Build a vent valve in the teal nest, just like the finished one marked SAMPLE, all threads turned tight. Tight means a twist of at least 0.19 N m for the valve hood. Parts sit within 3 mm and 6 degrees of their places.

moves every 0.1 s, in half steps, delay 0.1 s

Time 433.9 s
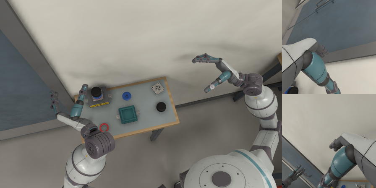C570 R585741358406504468468477592119t521486652i530630654m506630655e710833314 L443728329490499600592463509119t521513652i530370654m506370654e438816233

hold
R500498500 L500496500e505502507
R501490498 L501490498e518508523
R501480498e503480499 L501480498e527508534
R501472498e504470497 L502472501e533500537
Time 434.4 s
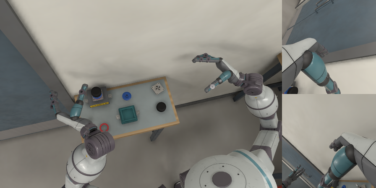C570 R585739358406504467467477592119t521486652i530630654m506630655e710832314 L443726329490499600592463509119t521513652i530370654m506370654e439817235

R500466500e504462497 L500464500e533490535
R500458500e503456499 L501458498e534482534
R501450498e504450502 L501450498e533474535
R501444498e506444505 L500442500e532466539
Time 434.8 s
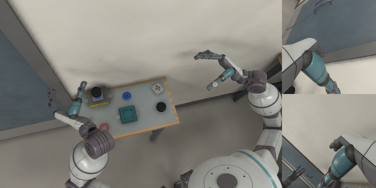C570 R585729358406504467467477592119t521486652i530630654m506630655e711821314 L443716328490499600592463508119t521513652i530370654m506370654e448813245

R500446500502500501500e504446505 L500446500e528466533
R501450503e503450504 L502452501e526466525
R500456500e502456501 L502456501502500501500e524468519
R500460500e501460498 L500458500e521470516
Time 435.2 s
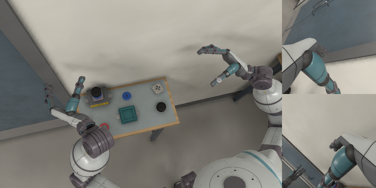C570 R585718358406504467467476591119t521486652i530630654m506630655e712810315 L444705329491499600593463508119t521513652i530370654m506370654e453805251

R500458500e500458500 L498458499e520466517
R500458500e500458500 L500458500e519464516
R501456498e500456500 L500456500e520464517
R500458500e501458498 L500458500500498500500e519464515
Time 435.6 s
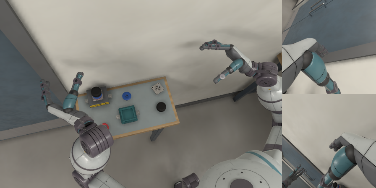C570 R585711358406504467467476591119t521486652i530630654m506630655e712804315 L443698329491498600593463508119t521513652i530370654m506370654e457800254

R500458500e499458497 L500458500e520464513
R500456500e499458497 L500456500e520462513
R501452498e500454500 L501452498e521458516
R501456498e501456498 L503454499e522462514
